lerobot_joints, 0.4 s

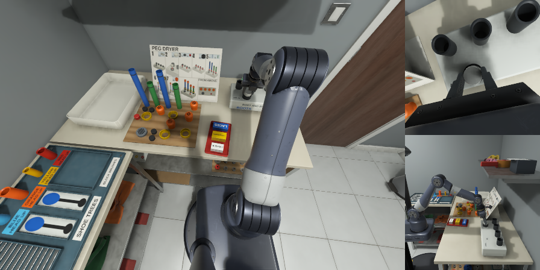R joints 10 44 65 0 51 0, 667 -110 117, 34 -6 -94, -18 -98 0, 40. Torso joints 480. Base. Head 0 56. Camera 13 153 643, 56 0 -83, 0 -100 0
{"j1.pos": 10.4, "j2.pos": 44.3, "j3.pos": 65.0, "j4.pos": 0.2, "j5.pos": 50.7, "j6.pos": -0.4, "grip.pos": 37, "t1.pos": 479.5, "forward.pos": 0.0, "left.pos": 0.0, "turn_left.pos": 0.0, "pan.pos": 0.0, "tilt.pos": 56.0}

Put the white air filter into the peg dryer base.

{"j1.pos": 10.4, "j2.pos": 44.7, "j3.pos": 65.4, "j4.pos": 0.2, "j5.pos": 49.7, "j6.pos": -0.3, "grip.pos": 33, "t1.pos": 479.6, "forward.pos": -0.1, "left.pos": -0.1, "turn_left.pos": 0.0, "pan.pos": 0.0, "tilt.pos": 56.0}
